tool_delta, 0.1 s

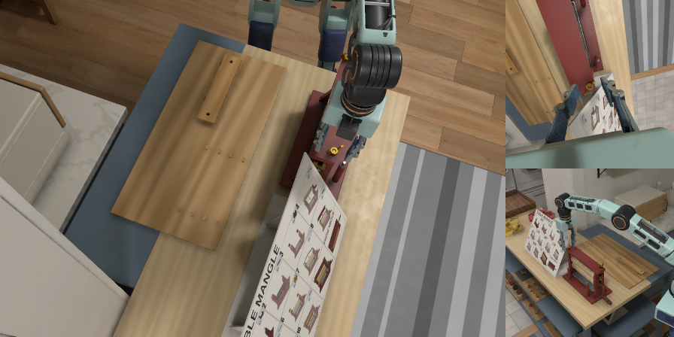R 221 877 450, -1 100 0, 94 1 -35, 52. Base. Camera 1108, 5 91 41, 100 -5 0

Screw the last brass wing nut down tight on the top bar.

R500500500500500446500
